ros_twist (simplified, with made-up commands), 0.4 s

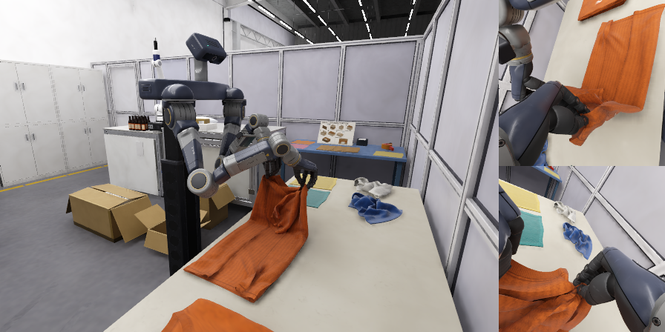R 542 -21 1008, 1 22 -98, 58 80 18, 0, tips 8 38 123, 21 45 124, 1 52 127, -12 48 122, -28 49 109. L 381 -11 1022, 1 19 -98, -70 70 13, 0, tips 13 -42 124, 22 -54 127, 3 -45 122, -12 -47 122, -28 -49 109. Base. Camera 807 -1024 1346, -44 86 -25, 89 46 1

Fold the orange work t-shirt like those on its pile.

right_twist: {linear: {x: 0.000, y: -0.005, z: 0.000}, angular: {x: 0.01, y: 0.00, z: 0.00}}
right_gripper: {position: 0.000}
right_thumb: {thumb_x: 0.000, thumb_y: 0.000, thumb_z: 0.000}
right_index: {index_x: 0.000, index_y: 0.000, index_z: 0.000}
right_middle: {middle_x: 0.000, middle_y: 0.000, middle_z: 0.000}
right_ring: {ring_x: 0.000, ring_y: 0.000, ring_z: 0.000}
right_little: {little_x: 0.000, little_y: 0.000, little_z: 0.000}
left_twist: {linear: {x: 0.000, y: -0.006, z: 0.000}, angular: {x: 0.00, y: 0.00, z: 0.00}}
left_gripper: {position: 0.000}
left_thumb: {thumb_x: 0.000, thumb_y: 0.000, thumb_z: 0.000}
left_index: {index_x: 0.000, index_y: 0.000, index_z: 0.000}
left_middle: {middle_x: 0.000, middle_y: 0.000, middle_z: 0.000}
left_ring: {ring_x: 0.000, ring_y: 0.000, ring_z: 0.000}
left_little: {little_x: 0.000, little_y: 0.000, little_z: 0.000}
cmd_vel: {linear: {x: -0.010, y: -0.191}, angular: {z: 0.004}}
